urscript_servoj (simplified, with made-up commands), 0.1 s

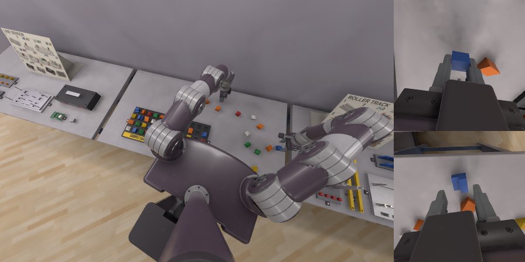R joints 24 64 9 91 0 15 45, 440 -361 63, 1 0 -100, -93 -36 -1, 48. L joints -6 81 8 46 1 44 -64, 594 134 53, 1 -1 -100, -94 -35 0, 29. Torso joints 883. Base. Camera -5 25 883, 32 17 -93, 47 -88 0
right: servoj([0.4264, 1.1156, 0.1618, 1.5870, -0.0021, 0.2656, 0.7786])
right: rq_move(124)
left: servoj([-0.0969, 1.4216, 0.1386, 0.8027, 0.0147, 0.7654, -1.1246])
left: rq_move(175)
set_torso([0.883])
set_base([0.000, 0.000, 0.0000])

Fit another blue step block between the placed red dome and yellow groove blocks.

right: servoj([0.4264, 1.1151, 0.1621, 1.5876, -0.0021, 0.2647, 0.7786])
left: servoj([-0.0913, 1.3009, 0.1868, 0.9141, 0.0030, 0.7333, -1.0610])
left: rq_move(208)
set_base([0.000, 0.000, 0.0001])
